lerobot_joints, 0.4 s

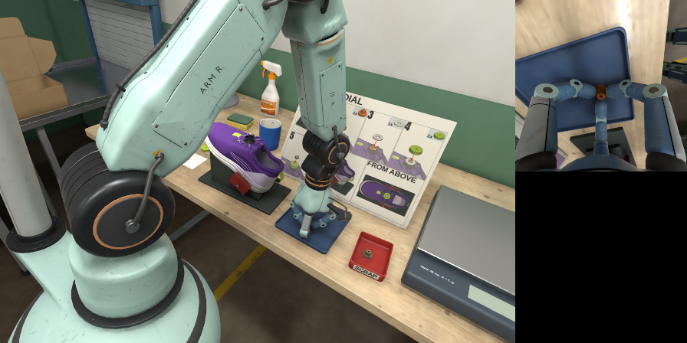R joints 18 33 124 5 19 -157, 371 -127 10, 0 0 -100, -70 71 0, 18, tips 0 -17 132, 14 8 133, -15 8 132. Torso joints 306. Base. Camera -149 -314 572, 67 45 -59, 60 -80 6
{"j1.pos": 18.0, "j2.pos": 32.6, "j3.pos": 123.6, "j4.pos": 5.1, "j5.pos": 18.6, "j6.pos": -157.3, "grip.pos": 12, "thumb_x.pos": 0.0, "thumb_y.pos": -17.0, "thumb_z.pos": 132.3, "index_x.pos": 14.3, "index_y.pos": 8.0, "index_z.pos": 132.5, "middle_x.pos": -14.8, "middle_y.pos": 8.5, "middle_z.pos": 132.4, "t1.pos": 306.4, "forward.pos": 0.0, "left.pos": 0.0, "turn_left.pos": 0.0}

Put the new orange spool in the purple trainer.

{"j1.pos": 18.0, "j2.pos": 32.5, "j3.pos": 123.7, "j4.pos": 5.1, "j5.pos": 18.5, "j6.pos": -157.3, "grip.pos": 3, "thumb_x.pos": 0.0, "thumb_y.pos": -12.0, "thumb_z.pos": 132.3, "index_x.pos": 9.0, "index_y.pos": 5.5, "index_z.pos": 132.7, "middle_x.pos": -9.5, "middle_y.pos": 5.0, "middle_z.pos": 132.6, "t1.pos": 306.4, "forward.pos": -0.1, "left.pos": 0.0, "turn_left.pos": 0.0}
